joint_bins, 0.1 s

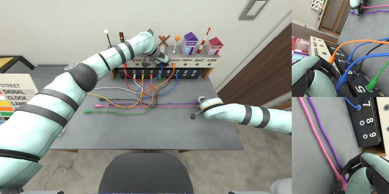R joints 46 76 -62 132 52 -103 100, 432 -325 -1, 0 -42 -91, 100 -1 0, 0, tips 14 31 89, 16 50 90, 5 37 55. L joints 91 18 -61 52 105 -62 -35, 642 -93 116, 36 0 -93, 1 100 0, 1, tips 18 -29 89, 15 -48 91, 6 -38 53. Torso joints 195. Base. Head 0 46. Camera 164 -2 502, 55 0 -83, 0 -100 0

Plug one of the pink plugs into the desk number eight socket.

128 128 128 128 128 128 128 0 128 128 128 128 128 128 128 128 128 128 128 128 128 128 128 128 0 128 128 128 128 128 128 128 128 128 128 128 128 128 128 128
